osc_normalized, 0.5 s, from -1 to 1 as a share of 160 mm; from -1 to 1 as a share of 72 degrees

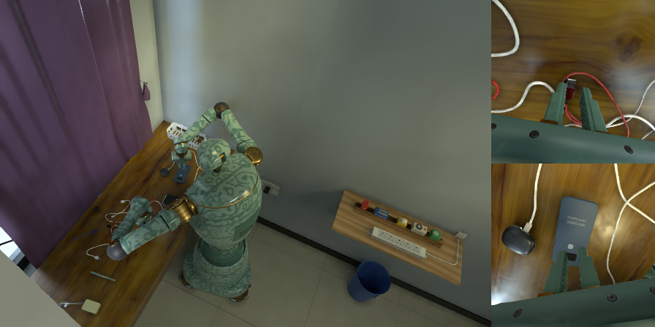R 445 -57 352, 1 -1 -100, -58 -81 0, 16. L 318 319 278, 0 -1 -100, -21 98 -1, 21. Base. Camera -570 743 2120, 35 -50 -80, -71 -69 12

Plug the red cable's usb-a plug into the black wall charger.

[0.000, 0.000, 0.000, 0.000, 0.000, 0.000, 0.71, 0.000, -0.003, -0.032, 0.000, 0.000, 0.000, 0.62, 0.000, 0.000, 0.000]
